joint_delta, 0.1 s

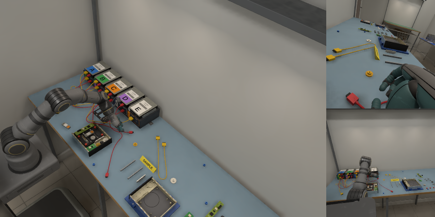R joints 16 49 23 88 108 -72 -9, 552 -139 49, 40 -27 -87, -50 -87 4, 9, tips 14 24 90, 15 55 92, 5 37 62. Torso joints 564. Base. Camera -49 -870 1203, 55 43 -72, 69 -72 10

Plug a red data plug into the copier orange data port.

R496524495471501495499497t500501500i500498500m500500500 B500500500
